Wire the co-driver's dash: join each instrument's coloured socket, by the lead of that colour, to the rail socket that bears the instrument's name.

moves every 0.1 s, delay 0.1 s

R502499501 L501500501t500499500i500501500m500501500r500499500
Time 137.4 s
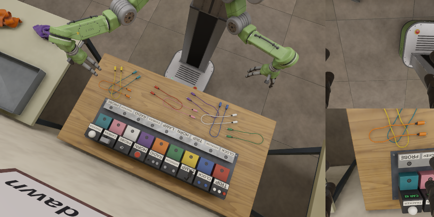C576 R397730364500600500589500455126t518426647i518574647m482574647r482426647e454687412 L646764361500600500411500545126t518574647i518426647m482426647r482574647e602718422

Rt500506500i500494500m500494500r500506500 L505500495t500494500i500506500m500506500r500494500
Rt500512500i500489500m500489500r500511500 L512500485t500488500i500512500m500512500r500488500
R501498501t500511500i500489500m500489500r500511500 L518499478t500489500i500511500m500511500r500488500
Rt500509499i500490499m500490499r500510499 L519499476t500491500i500511500m500511500r500489500
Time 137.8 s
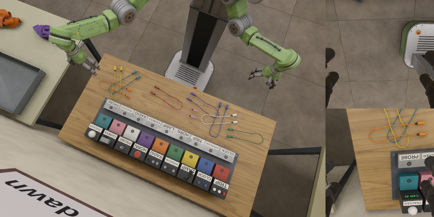C576 R397730364500600500589500455114t518435647i518565647m482565647r482435647e454687412 L649765357500600500411500545114t518565647i518435647m482435647r482565647e604718419

Rt500506500i500489500m500489500r500511500 L517499479t500494500i500511500m500511500r500489500
Rt500505500i500489500m500489500r500511500 L514500483t500495500i500511500m500511500r500489500
Rt500505500i500488500m500488500r500512500 L510500490t500495500i500511500m500511500r500489500
Rt500507500i500489500m500489500r500511500 L504499496t500493500i500511500m500511500r500489500
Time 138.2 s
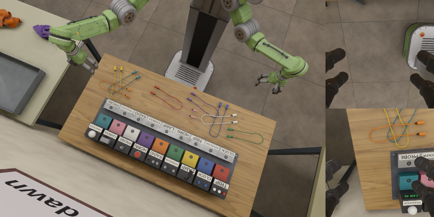C576 R397730364500600500589500455092t518444647i518552647m482552647r482448647e454686412 L655765348500600501411500545092t518556647i518448647m482448647r482551647e610717410

Rt500508500i500489500m500489500r500511500 L501499500t500492500i500511500m500511500r500489500
Rt500508500i500488500m500488500r500512500 Lt500492500i500511500m500511500r500489500
Rt500509500i500488500m500488500r500512500 Lt500491500i500512500m500512500r500488500
Rt500509500i500488500m500488500r500512500 Lt500491500i500512500m500512500r500488500
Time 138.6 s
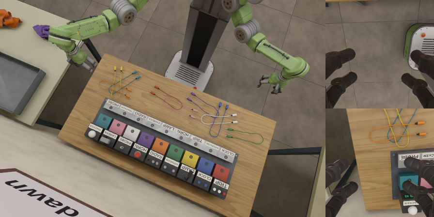C576 R397730364500600500589500455069t518453647i518538647m482538647r482462647e454686412 L656764348500600500411500545069t518547647i518461647m482461647r482538647e611717409

R502499502t500509500i500488500m500488500r500512500 Lt500491500i500512500m500512500r500488500
R503498502t500511500i500488500m500488500r500512500 L501500501t500490500i500513500m500513500r500487500
Rt500512500i500494500m500494500r500506500 Lt500488500i500506500m500506500r500494500
R502498502t500512500i500494500m500494500r500506500 Lt500487500i500506500m500506500r500494500
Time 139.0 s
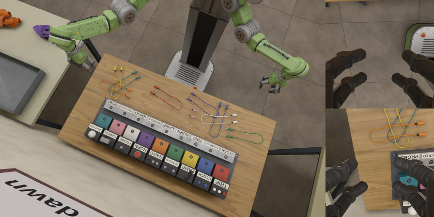C576 R397729364500600500589500455042t518466647i518524647m482524647r482476647e454687412 L656764348500600500411500545043t518534647i518476647m482476647r482524647e611717409

Rt500512500 Lt500488500
Rt500506498i500488496m500488496r500512496 Lt500494498i500513496m500513496r500487496
Rt500502500i500499500m500499500r500501500 Lt500498500i500501500m500501500r500499500
Rt500502500 Lt500498500
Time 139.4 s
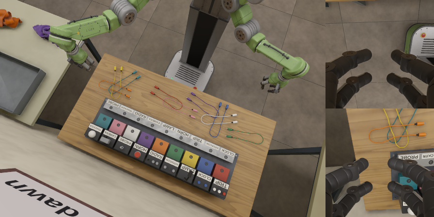C576 R397729364500600500589500455022t518478646i518516645m482516645r482484645e454687413 L656764348500600500411500545022t518522646i518484645m482484645r482515645e611717409

R501500501
R502502501501499501500
R502506501503499503500 Li500499500m500499500r500501500
R502510501504498505500
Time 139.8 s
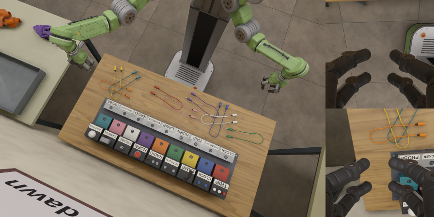C576 R397730364499600501590501456024t518480646i518520647m482520647r482480647e454687412 L656764348500600500411500545024t518520647i518480647m482480647r482519647e611717409

R503513502506497506500 L501500501
R504516502507496507500
R504518501508495509500
R504521501509494511500
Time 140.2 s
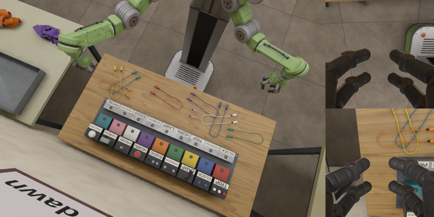C576 R398736365490599510591513461024t518480646i518520647m482520647r482480647e458691411 L656764348500600500411500545024t518520647i518480647m482480647r482520647e611717409

R504521500511492513500
R504522499512491514500
R505521498512490516500
R507519496512488517500
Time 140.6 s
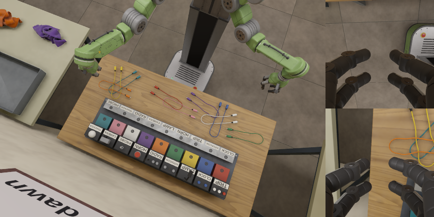C576 R398745364471593522590534475024t518480646i518520647m482520647r482480647e466699408 L656765348500600500411500545024t518520647i518480647m482480647r482520647e611717409

R509517494513486519500
R510514491513483521500
R513512487513481522500
R516508483512478523500
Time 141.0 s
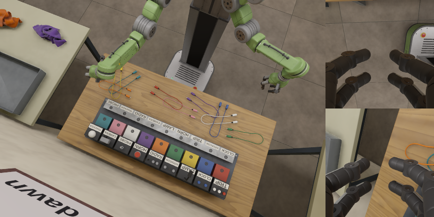C576 R401752361442576529580560502024t518480646i518520647m482520647r482480647e477709408 L656765348500600500411500545024t518520647i518480647m482480647r482520647e611717409

R512503480512475524500
R499497482511474523500
R484491486509475521500
R476489489509475519500
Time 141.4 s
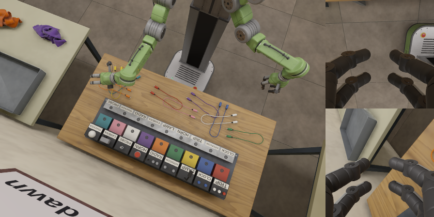C576 R403751352414549514550578537024t518480646i518520647m482520647r482480647e490721413 L656765348500600500411500545024t518520647i518480647m482480647r482520647e611717409

R477488489509475518500
R483488486510474518500
R491489484510473518500
R499491483511471518500
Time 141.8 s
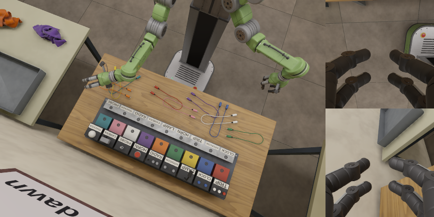C576 R394746346404525486512579560024t518480646i518520647m482520647r482480647e492727421 L656765348500600500411500545024t518520647i518480647m482480647r482520647e611717409

R507489481511471519500
R514480478509471520500
R520467474508470522500
R526460472508470524500
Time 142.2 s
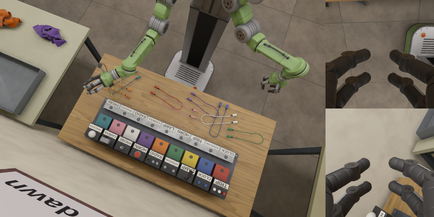C576 R399739335413505450466567566024t518480646i518520647m482520647r482480647e494733430 L656765348500600500411500545024t518520647i518480647m482480647r482520647e611717409

R532462474509471524500
R538470479511471524500
R543477484512471524500
R546486491515472522500e502486514 Le501504499
